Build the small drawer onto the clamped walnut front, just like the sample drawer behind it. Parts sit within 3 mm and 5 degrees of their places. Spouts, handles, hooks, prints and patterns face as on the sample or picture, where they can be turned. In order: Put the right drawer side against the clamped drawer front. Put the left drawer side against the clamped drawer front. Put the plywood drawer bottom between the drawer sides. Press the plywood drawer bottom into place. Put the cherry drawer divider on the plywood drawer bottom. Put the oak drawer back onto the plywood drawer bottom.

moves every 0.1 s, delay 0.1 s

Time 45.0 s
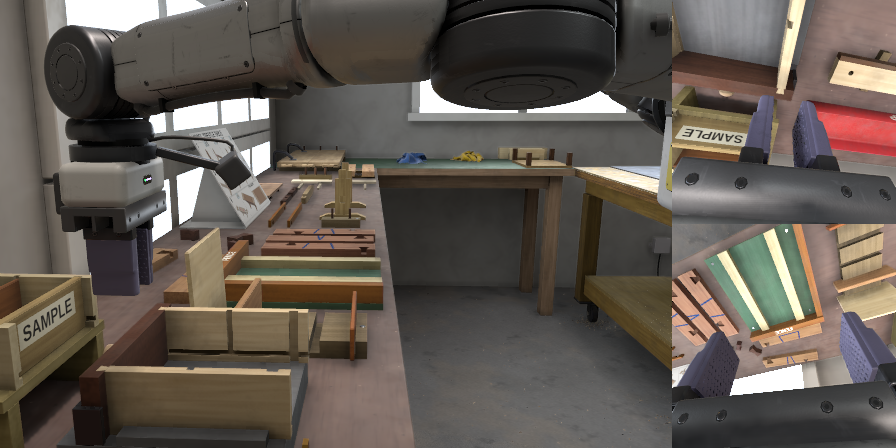C511 R506486498500600500478500403094e575453542 L451539374499600501495500400021e525485339

B504478495
B505469492
B507460490
B509452488
B511446486
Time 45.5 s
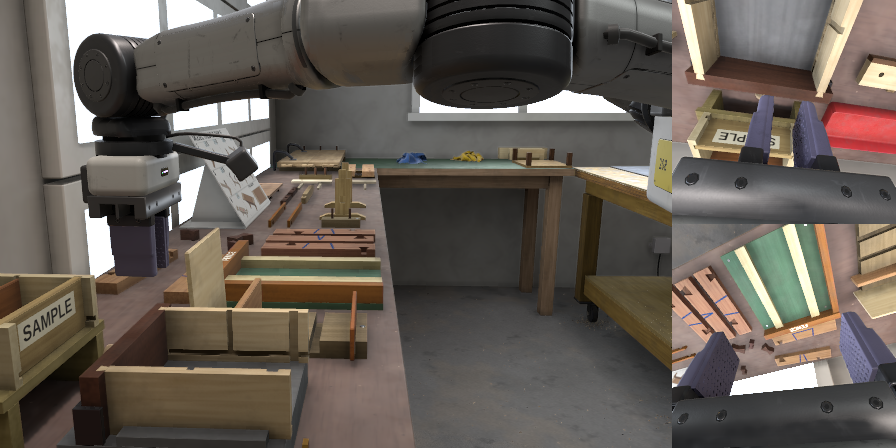C511 R509486517500600500475500403094e579453562 L451539394499600500492500400021e523485361

B512441484
R500500501 B513437483
B515434483
B517433483
B518434483
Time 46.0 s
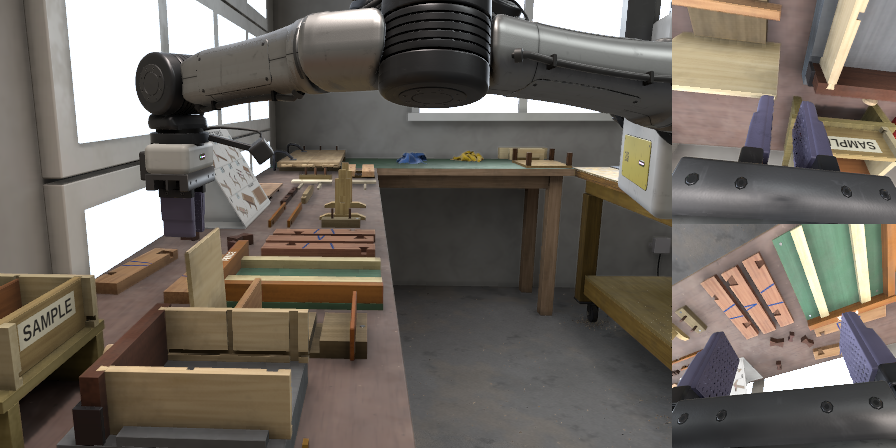C511 R516486559500600500469500405094e588453600 L450539440499600501486501401021e520485403

B517436483
B517439484
B517443485
B516449487
B514457488
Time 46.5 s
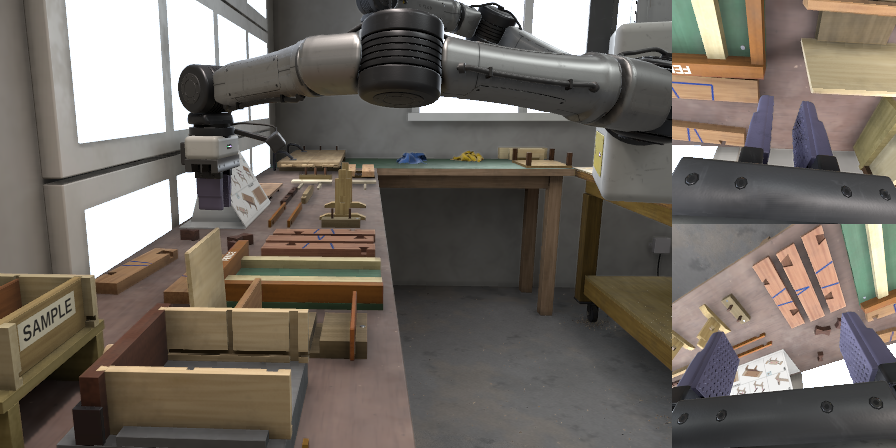C511 R522486597500600500464500407094e596453630 L450539482499600501481501402021e518485436

B512465490
B509473493
B506482495
B503492497
L500500498
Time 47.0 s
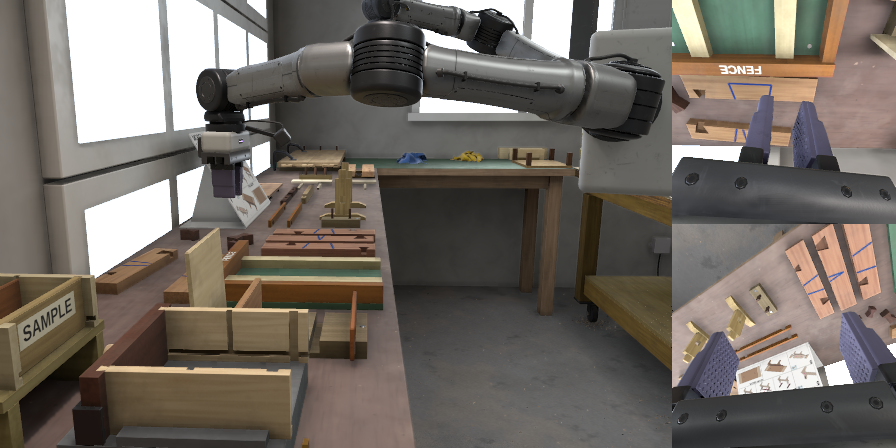C511 R526486620500600500461500408094e601453650 L450539508499600501477501403021e516485460

hold
hold
hold
hold
hold
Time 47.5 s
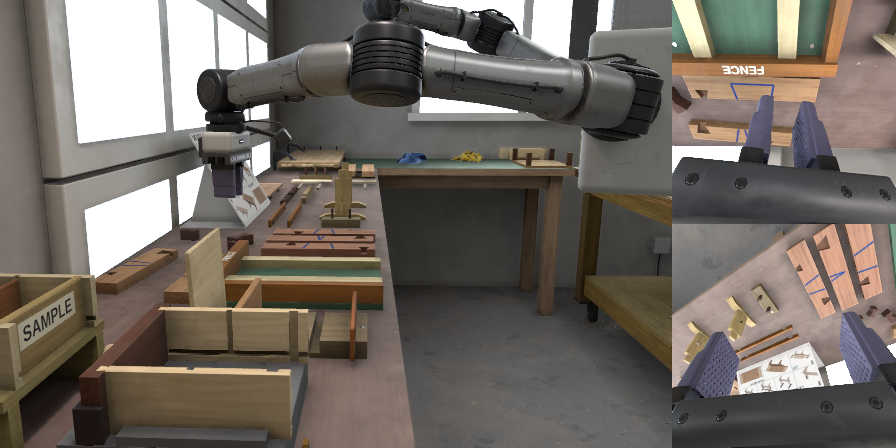C511 R526486620500600500461500408094e601453650 L450539508499600501477501403021e516485459

hold
L500500496500496500505
L500500491500492500500
L500500485500487500500
L500499481499484499500
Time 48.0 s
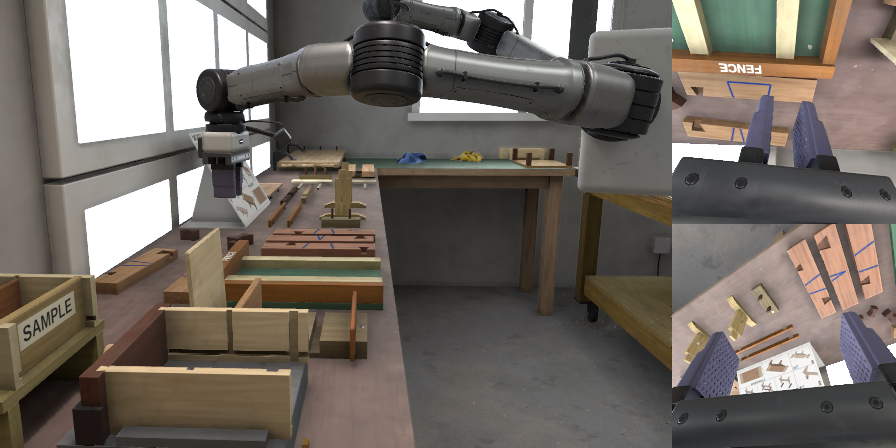C511 R526486620500600500461500408094e601453650 L450539505499600501485501401026e517485457

L500499479499482499500
L500500478500481500500
L501500478500480500500
L501499478499480499500
L500499479499481499500
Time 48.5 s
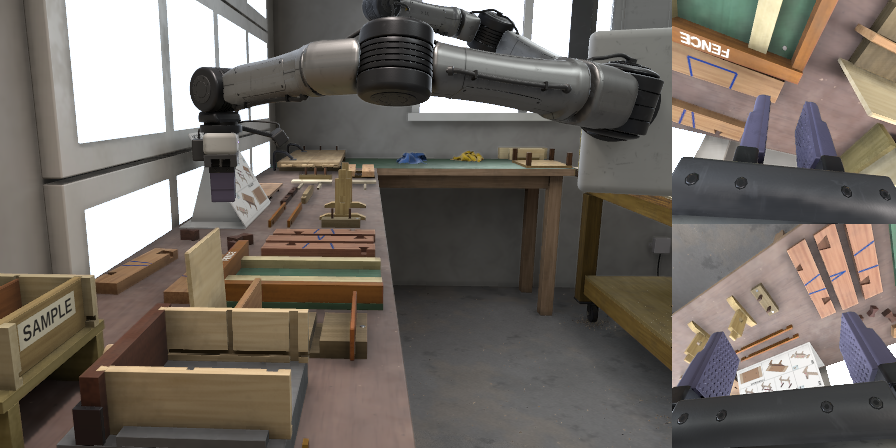C511 R526486620500600500461500408094e601453650 L451539494500600500521500402026e519485449

L500499479500481500500
L501500478500481500500
L501500478499481499500
L500500478499481499500
L500499479500481500500
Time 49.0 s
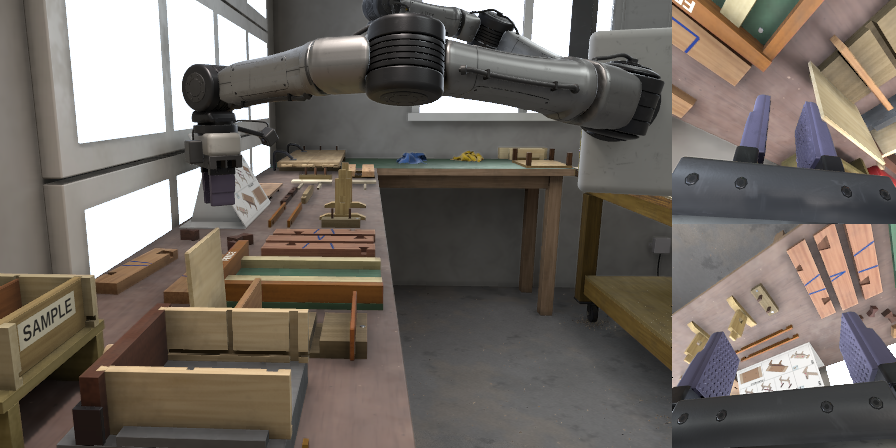C511 R526486620500600500461500408094e601453650 L451538482502600499554498416026e521485443

L500500478500481500500e505497489
L501500478499481499500
L500499478499481499500
L500499478499481500500
L501499479500481500500
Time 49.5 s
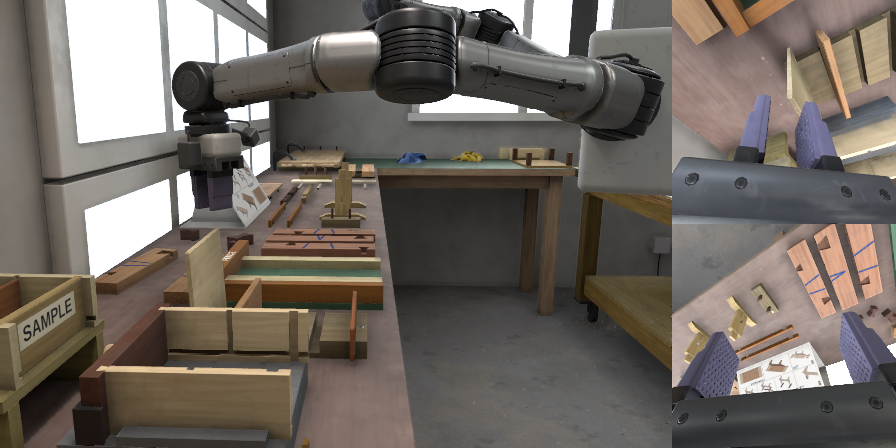C511 R526486620500600500461500408094e601453650 L451538470503600499580497440026e524485437

L501500479500480500500
L500500479499481499500
L500500478499481499500
L500500478499481500500
L501503479500481500500
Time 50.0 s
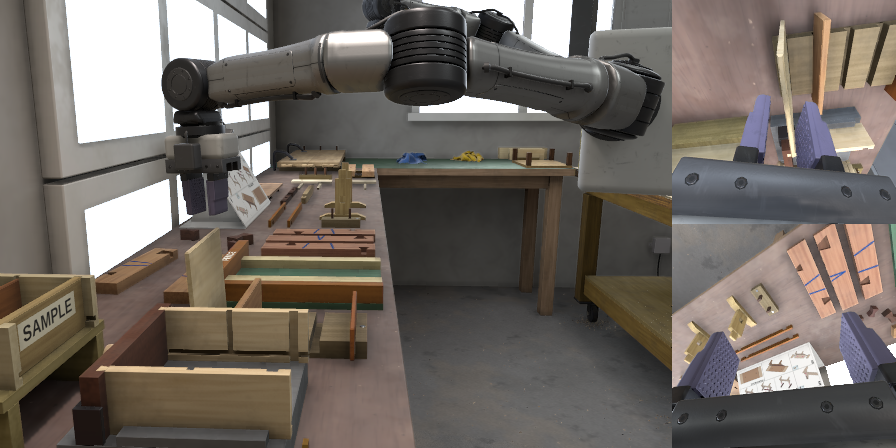C511 R526486620500600500461500408094e601453650 L451538459504600499596496473026e527485433

L501517482500484500500
L500531487500488499500
L500533494
L500525499500498500500
L500513500
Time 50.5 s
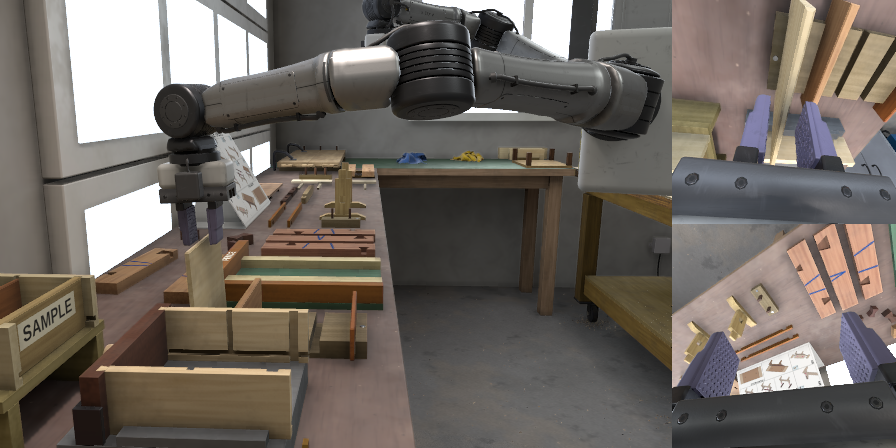C511 R526486620500600500461500408094e601453650 L451548452505600500600495494026e527490431

hold
hold
hold
L500499500500500500485
L500499500500500500474
hold
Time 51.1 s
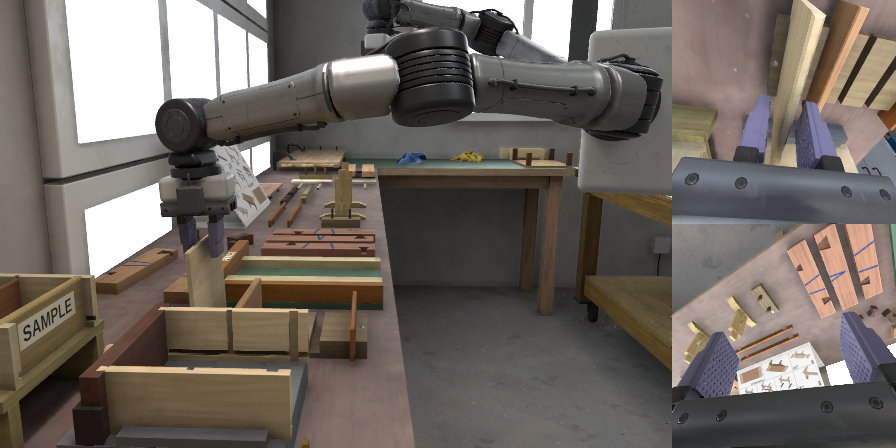C511 R526486620500600500461500408094e601453650 L451551452505600500600495495026e527491431

hold
hold
hold
hold
hold
hold
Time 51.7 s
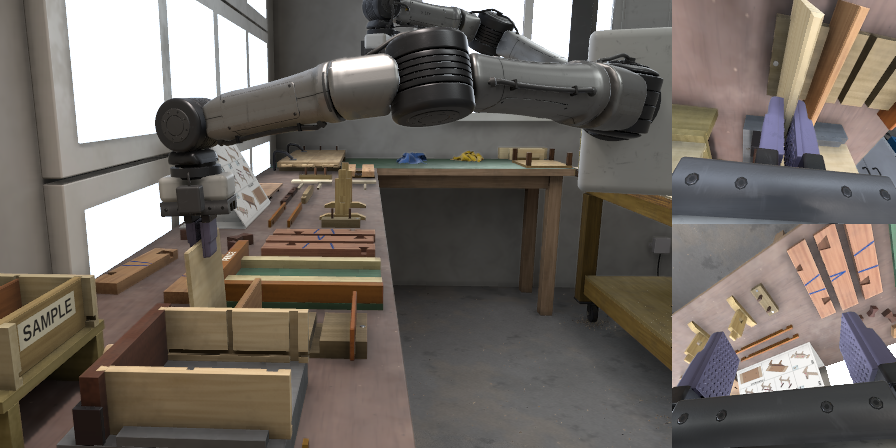C511 R526486620500600500461500408094e601453650 L451551452505600500600495495006e527491431

L500499500
L500494500
L500486500e501491500
L499475500
L498467500
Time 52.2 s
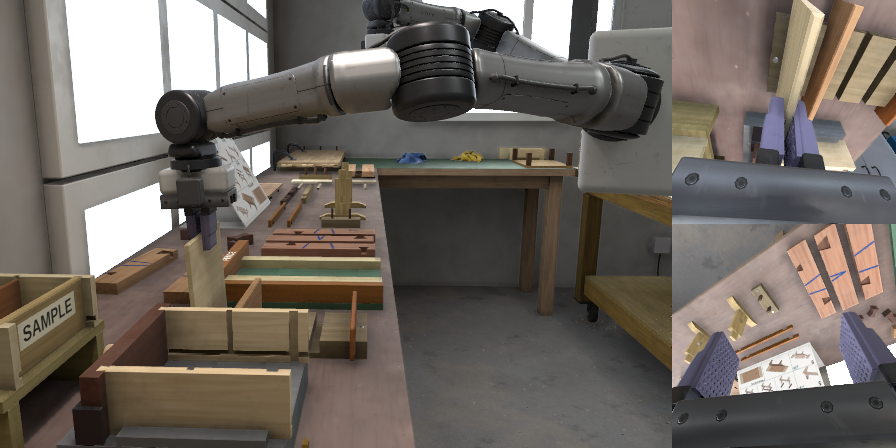C511 R526486620500600500461500408094e601453650 L451548452505600500600495495005e527490431

L498470500
L499478500
L500488500
hold
hold
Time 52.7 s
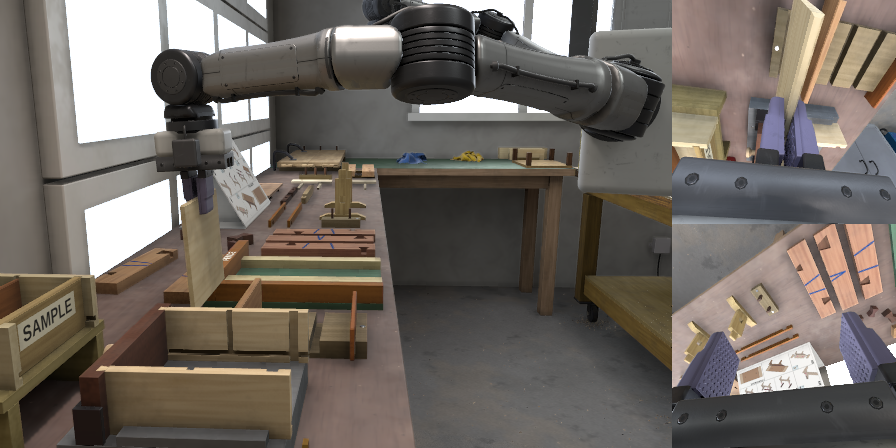C511 R526486620500600500461500408094e601453650 L451536452505600500600495495005e527485431

hold
L500490500
L503480498500500502500
L513476490500500507500
L525480481500500513500
L535488476501500517500
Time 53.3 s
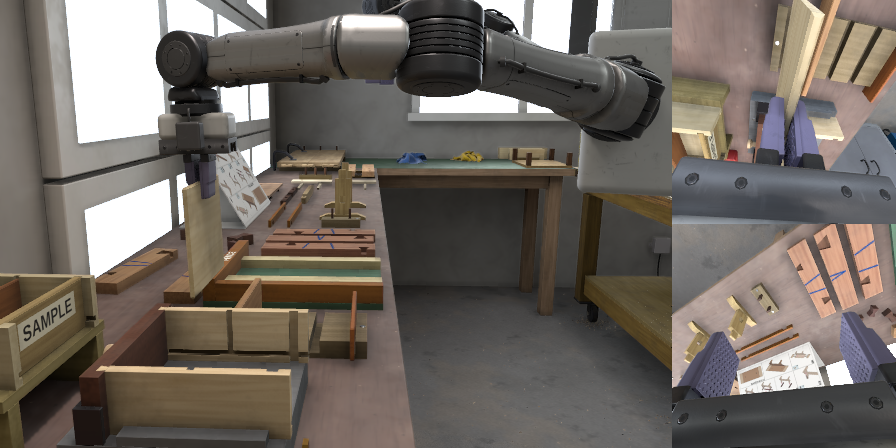C511 R526486620500600500461500408094e601453650 L453529450500600500600500495005e531482426

L538495475502500518500
L538500475502500518500
L537501475501500519500
L536503475501500519500
L536504474501501519500
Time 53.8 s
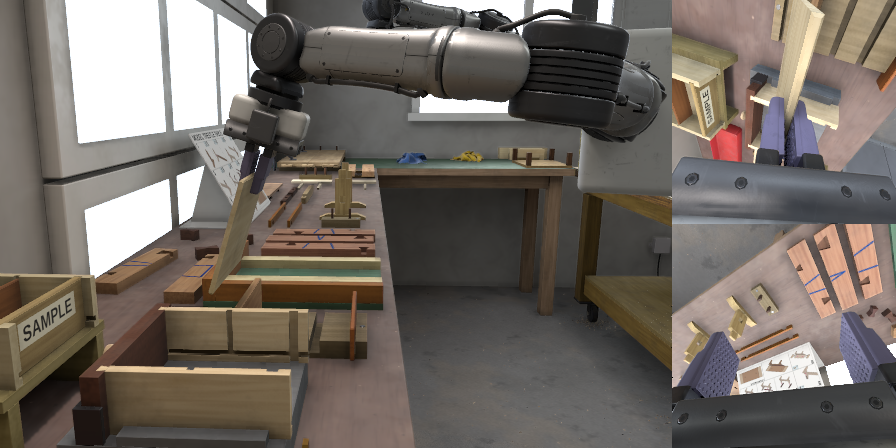C511 R526486620500600500461500408094e601453650 L474526435463593501593537495005e565498395

L536505474501501519500e561546479
L535506474501500519500
L533508476502500519500
L532510475501500519500e563542499
L532511474501500519500e562543507
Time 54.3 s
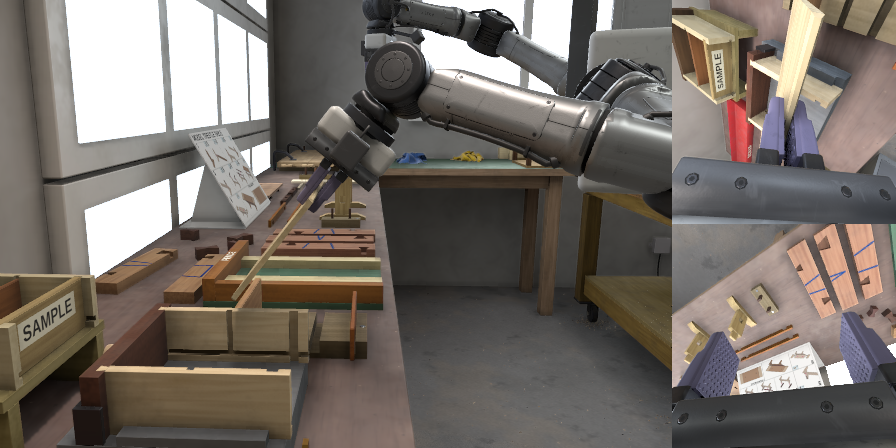C511 R526486620500600500461500408094e601453650 L493529421432574504573568496005e599521388

L531511474501500519500e562542513
L530511474501500519500e560538519
L528512474501500519500
L526514475502500519500e554517520
L525515475502500519500e552498514
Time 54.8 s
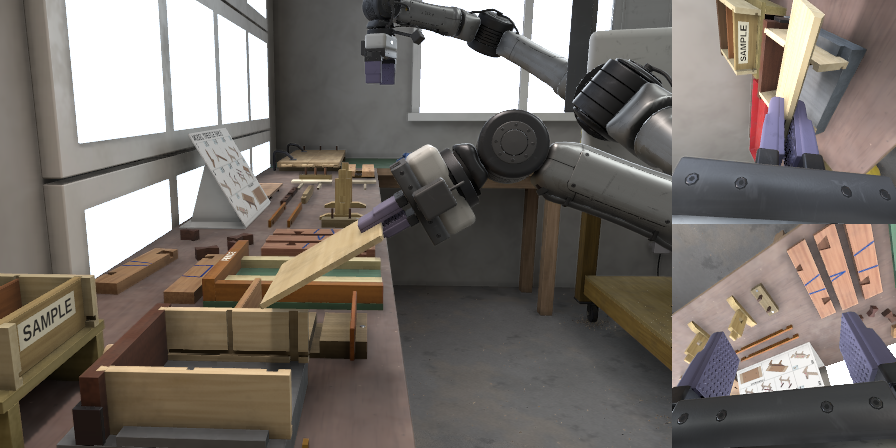C511 R526486620500600500461500408094e601453650 L508535409413548505548587497005e625538395

L523514475501500519500e545480507
L521513477501500518500e535460497
L517514479501500516500
L514514479501499515500
L513517480500499514500e487447483
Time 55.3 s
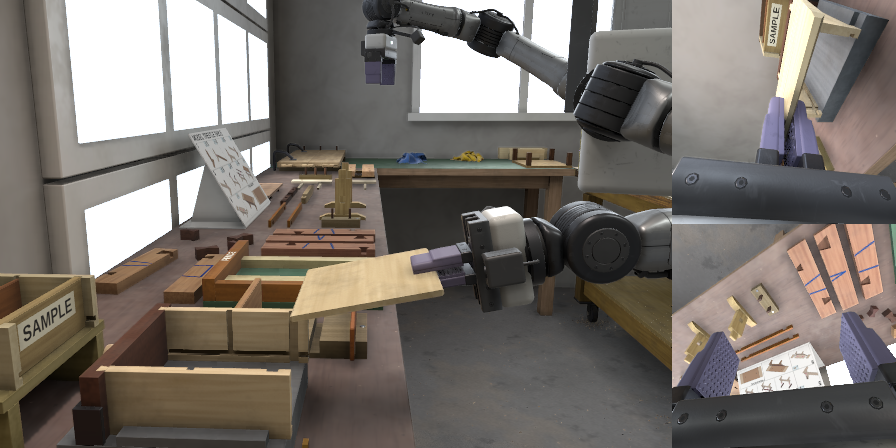C511 R526486620500600500461500408094e601453650 L520543397402517506517598499005e646523396

L510530487500500511500e481476488
L507544492501500508500e478503492
L503550496e479521496
L499547499e482526499
L493533500500500500500e485522500
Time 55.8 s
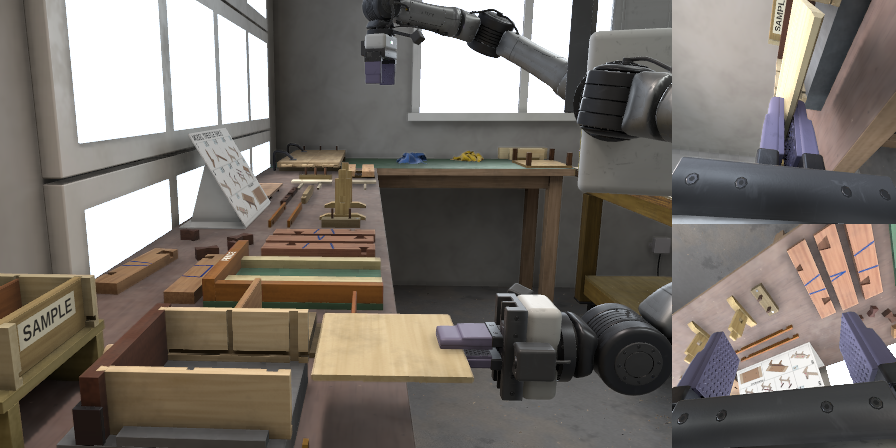C511 R526486620500600500461500408094e601453650 L525562390400500505500600500005e636513390

L489518501
L491506500
L496501500
L499500500
hold
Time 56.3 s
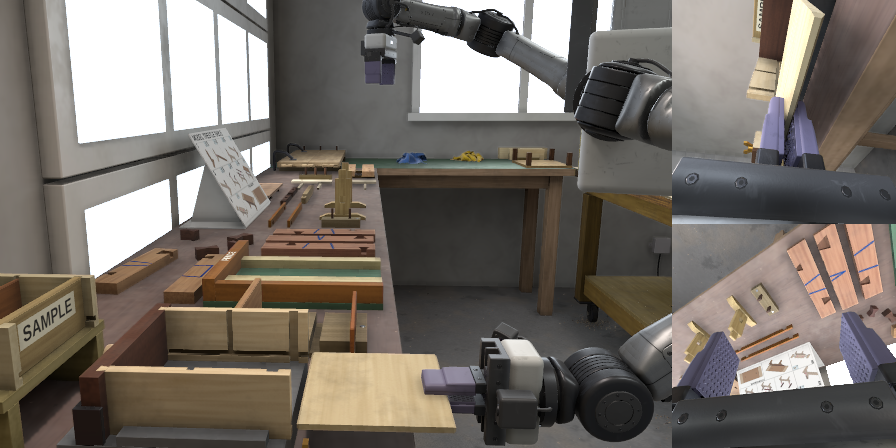C511 R526486620500600500461500408094e601453650 L521572390400500505500600500005e631520390

hold
L499499500500500501500
hold
hold
L499499500
L498499500
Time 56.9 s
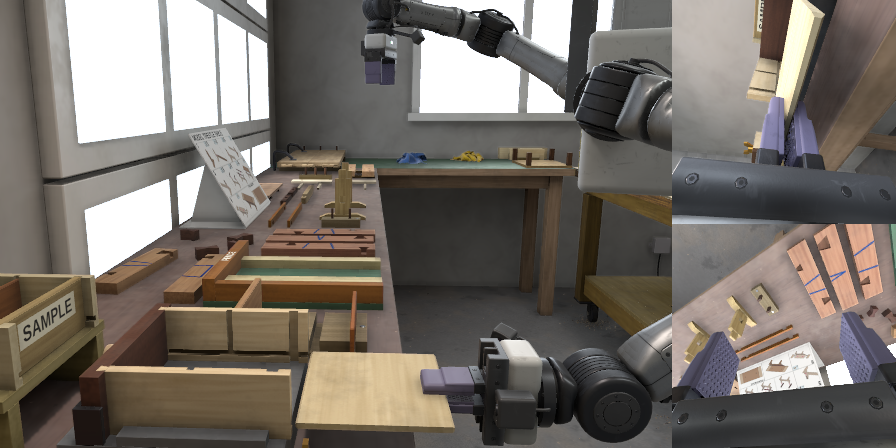C511 R526486620500600500461500408094e601453650 L521572390400500505500600500005e630520390

L497499500
L495499500
L494500500
L492500501
L490500501
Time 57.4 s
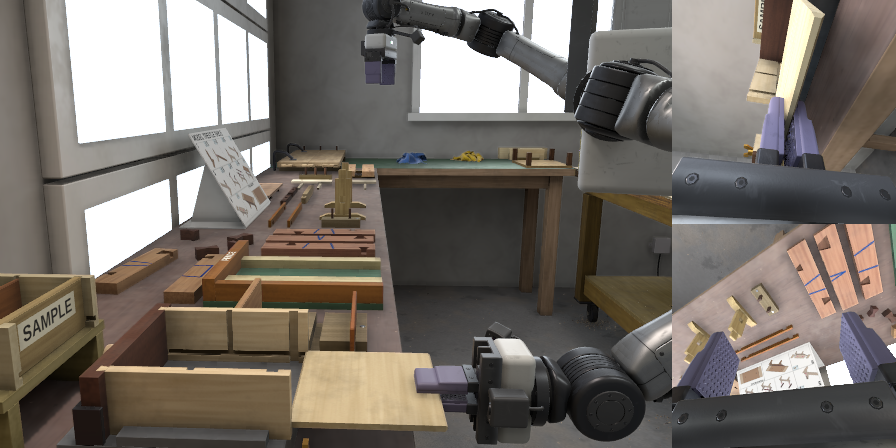C511 R526486620500600500461500408094e601453650 L518571390400500505500600500005e628521390

L488499501
L487499501
L484500501
L479500501
L473499501
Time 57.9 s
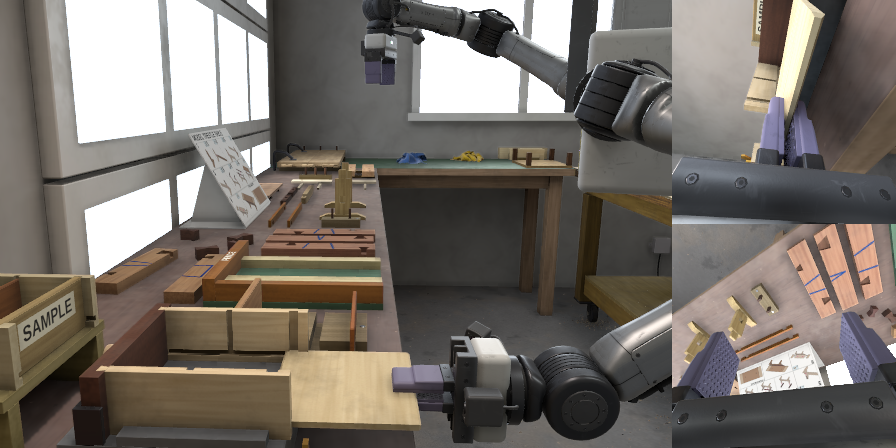C511 R526486620500600500461500408094e601453650 L512571391400500505500600500005e624523390

L468499501e478512501
L467500501e484527507
L469500502e490538513
L473500502e492539516
L479499502500500500500e492530514
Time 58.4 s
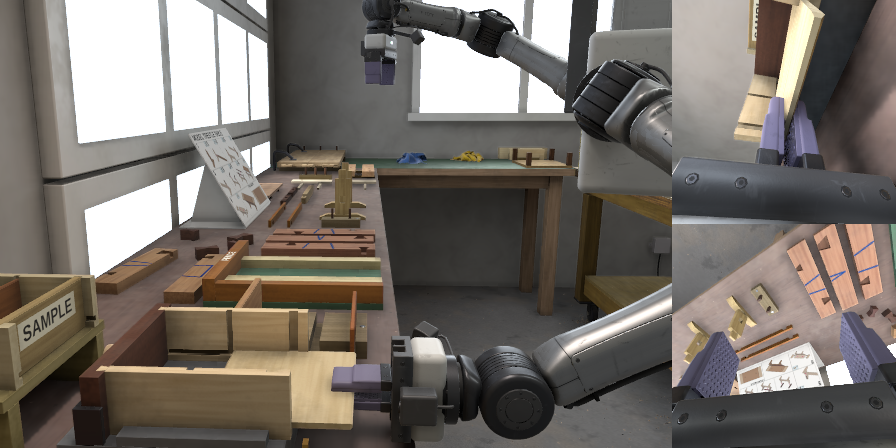C511 R526486620500600500461500408094e601453650 L496571391400500506500600500005e614534392

L484499501e493520510
L492500500e496510505
hold
hold
hold
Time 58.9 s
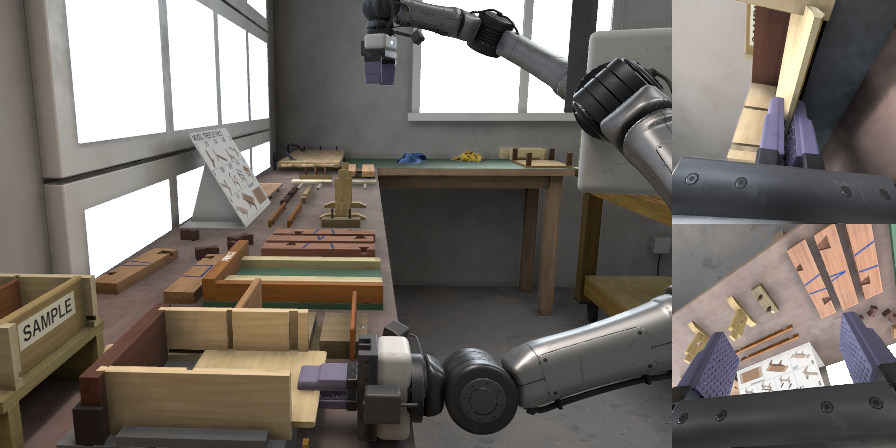C511 R526486620500600500461500408094e601453650 L489571392400500506500600500005e611543396

L500500500500500500510
hold
hold
hold
hold
hold
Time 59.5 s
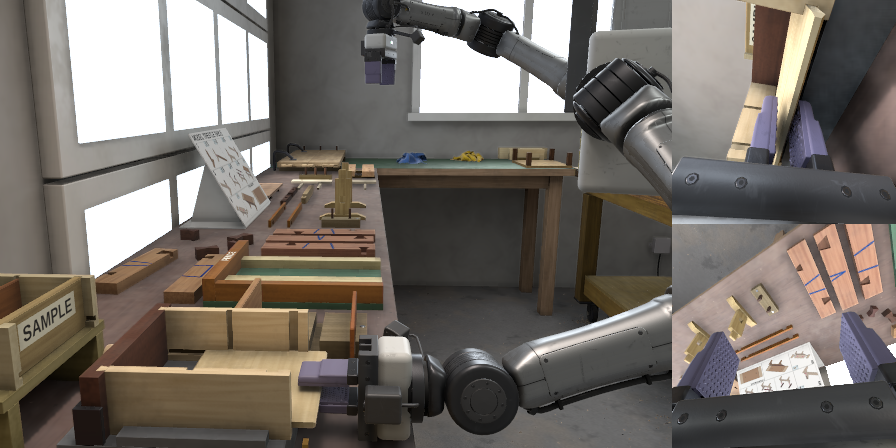C511 R526486620500600500461500408094e601453650 L489571392400500506500600500015e611543396

L501500500
L507499499
L514499499
L517500499
L515499499
L508494500
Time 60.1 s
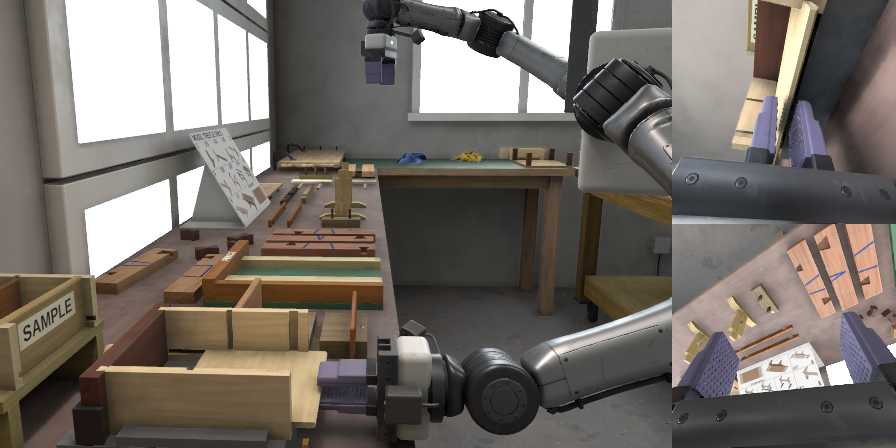C511 R526486620500600500461500408094e601453650 L495571392400500506500600500015e616542396

L503492500
L498493500
L494497500
L487498501
L482499501
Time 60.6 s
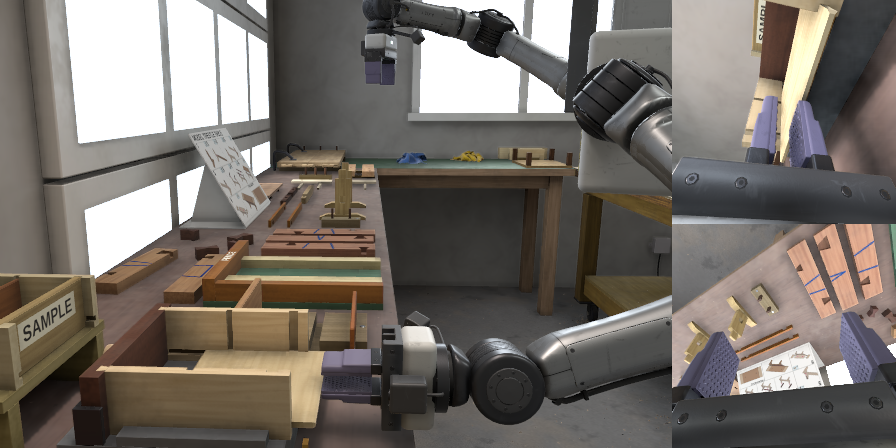C511 R526486620500600500461500408094e601453650 L494568392400500506500600500015e617541396

L480499501
L481500501
L484500501
L488500501e490506503
L492500501e494509505
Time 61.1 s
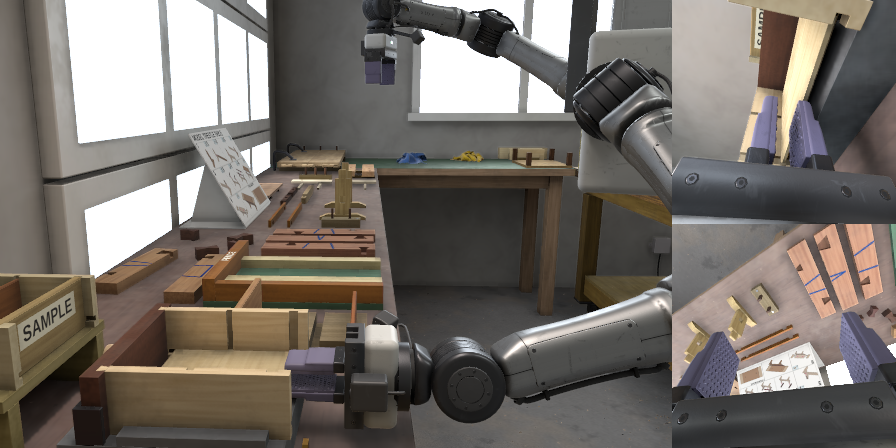C511 R526486620500600500461500408094e601453650 L485568392400500506500600500015e609542396

L495501500e496508505
L497500500
hold
hold
hold
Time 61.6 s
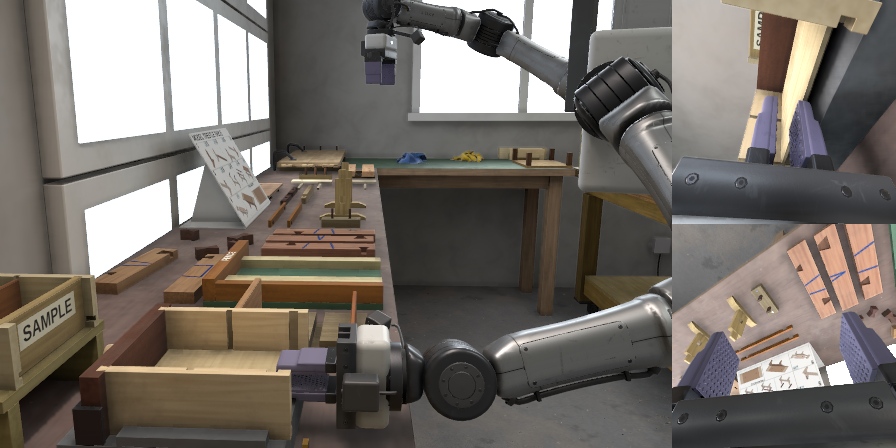C511 R526486620500600500461500408094e601453650 L483568392400500506500600500015e607545397

L505499500
L511496500500500500505
L510487500
L504477500
L500466504500500497500
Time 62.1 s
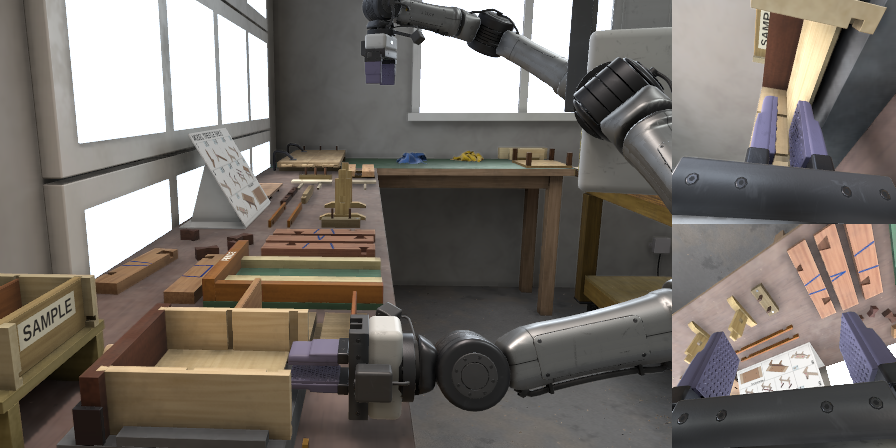C511 R527486620500600500461500408094e601453650 L487564392400500505500600500018e611544397

L501460510499500492500
L504472517499500487500
L506490522499500483500
L506501524499500481500
L506504525499500481500e497491495
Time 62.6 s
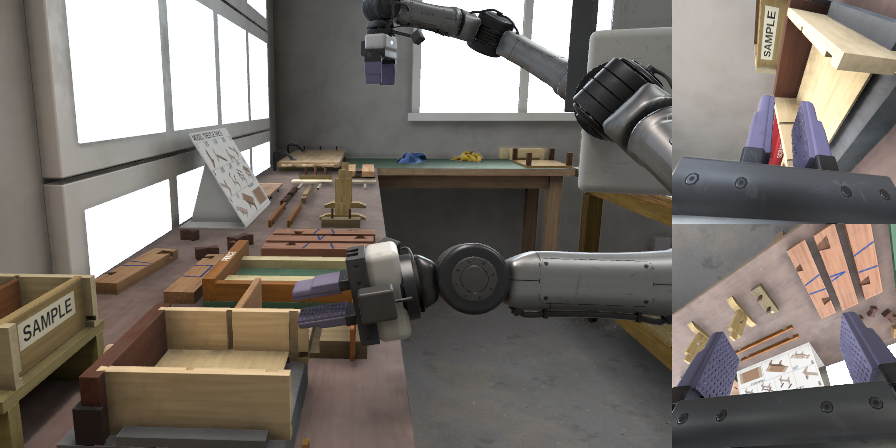C511 R526486620500600500461500408094e601453650 L488552400402522505522598499020e615540395

L506505524499500481500e493486492
L507505524499500480500e489485492
L507505524499501480500e486483492
L507505525499501480500
L507505525499500480500
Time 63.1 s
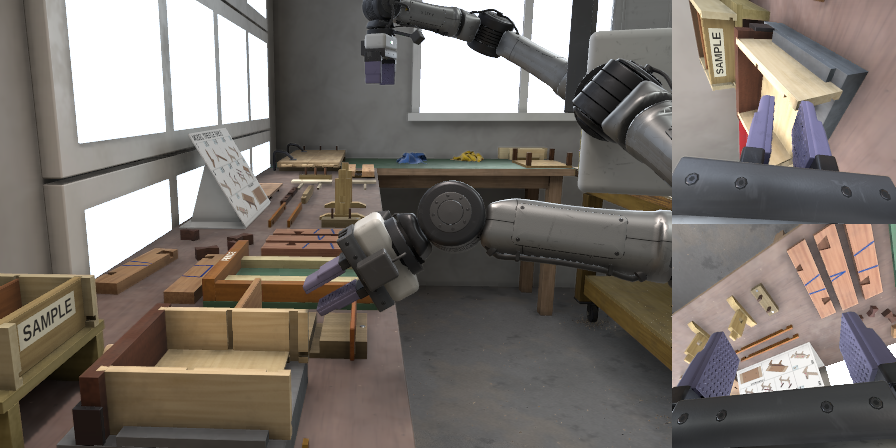C511 R526486620500600500461500408094e601453650 L492554413417555505555584497020e611534392

L508505524499500481500
L508504524499500481500e475480495
L508504524499500480500e473481496
L508503525499500480500
L508503524499500481500
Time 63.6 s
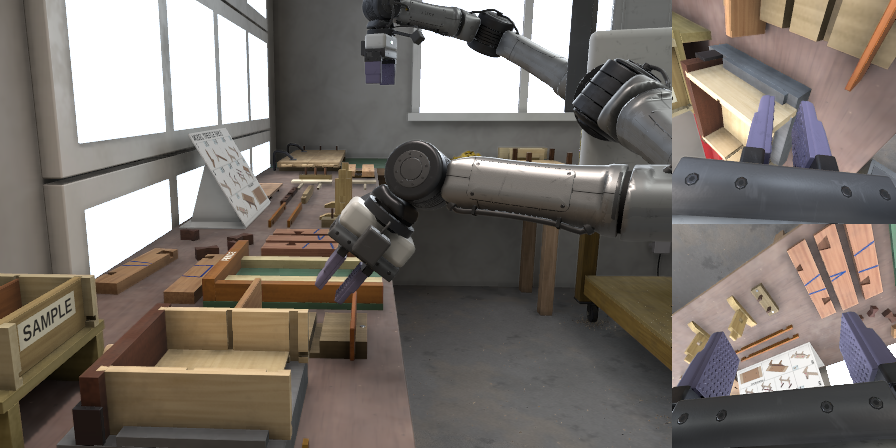C511 R526486620500600500461500408094e601453650 L496557426442581503581558495020e598522388

L508503524499500481500e466469500
L509503524499500480500e465467502
L509503524499500480500e465471505
L508503525499500481500
L509507525499500480500
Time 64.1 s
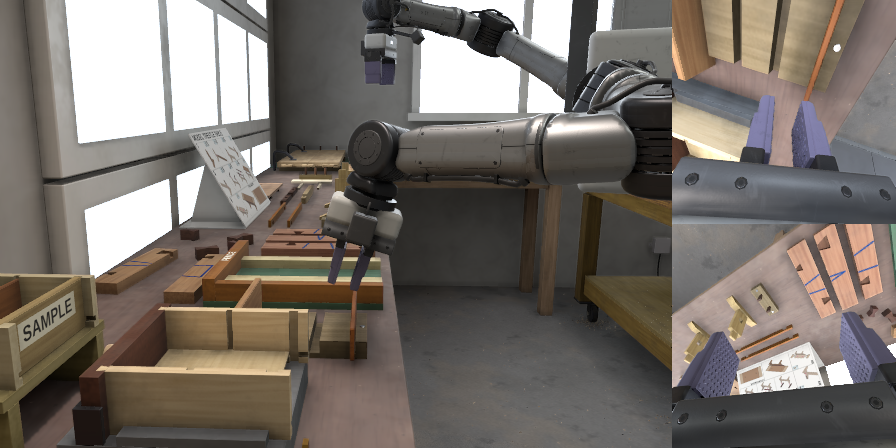C511 R526486620500600500461500408094e601453650 L501558439474597501596526494020e580507389

L508512523499500481500
L506527517500500486500
L504540511500500491500
L503538505
L501526501
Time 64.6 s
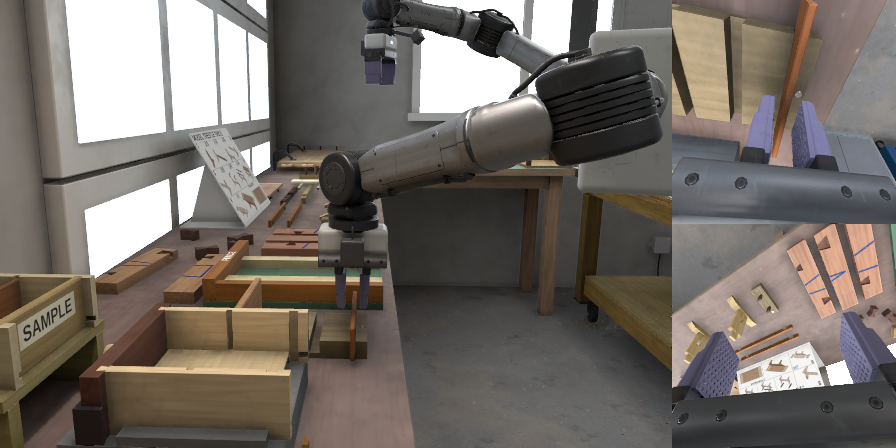C511 R526486620500600500461500408094e601453650 L505571449500600500600500494020e563500396

L500513499
hold
hold
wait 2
L500500500500500500480
hold
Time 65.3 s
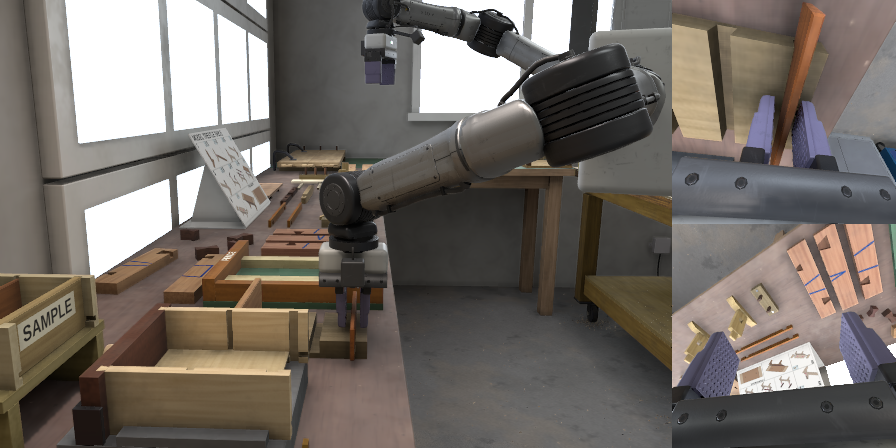C511 R526486620500600500461500408094e601453650 L505576449500600500600500494020e560500397

hold
hold
hold
hold
L500499500
L500493500
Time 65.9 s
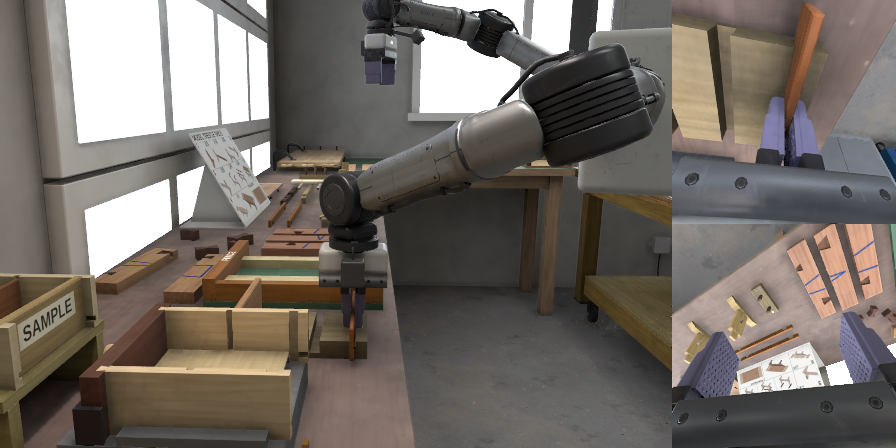C511 R526486620500600500461500408094e601453650 L505576449500600500600500494005e560500397

L500486500
L500475500
L500468500
L500470500
L500479500
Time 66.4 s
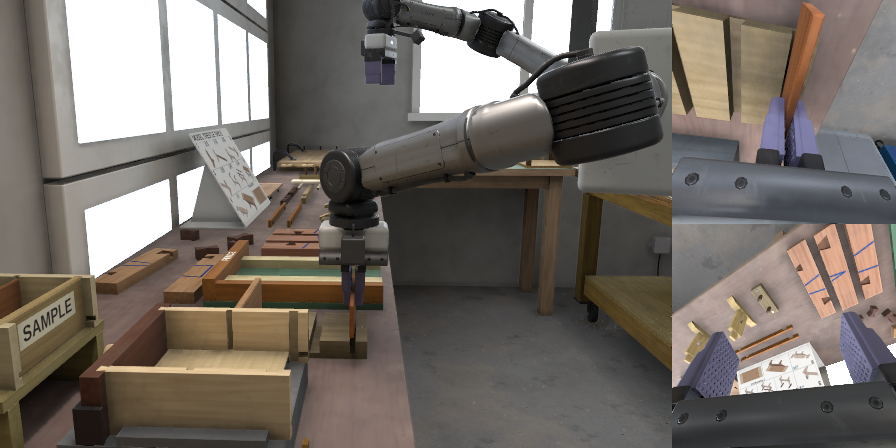C511 R526486620500600500461500408094e601453650 L505565449500600500600500494005e564500395

L500489501
hold
L500500500
hold
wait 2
L500490500
